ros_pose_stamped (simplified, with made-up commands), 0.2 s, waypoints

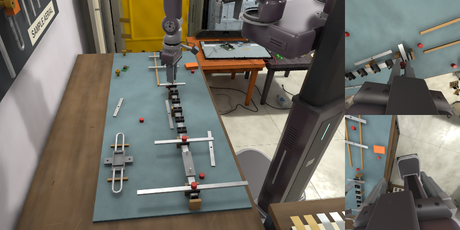R 345 66 260, 0 0 -100, 0 -100 0, 94. L 263 399 99, -1 0 -100, 57 -82 0, 15. Base. Camera -536 903 667, 66 -42 -63, -53 -85 2
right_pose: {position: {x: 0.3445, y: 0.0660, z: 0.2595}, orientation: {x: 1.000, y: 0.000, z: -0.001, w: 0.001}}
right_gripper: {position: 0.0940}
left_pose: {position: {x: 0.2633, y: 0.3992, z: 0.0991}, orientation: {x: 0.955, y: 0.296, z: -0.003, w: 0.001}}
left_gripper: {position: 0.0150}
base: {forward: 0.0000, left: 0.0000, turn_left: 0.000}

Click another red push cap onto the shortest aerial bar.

right_pose: {position: {x: 0.3441, y: 0.0673, z: 0.2597}, orientation: {x: 1.000, y: 0.000, z: 0.000, w: 0.001}}
left_pose: {position: {x: 0.2688, y: 0.3905, z: 0.0967}, orientation: {x: 0.955, y: 0.296, z: -0.005, w: 0.002}}
left_gripper: {position: 0.0000}
base: {forward: 0.0000, left: 0.0001, turn_left: 0.000}
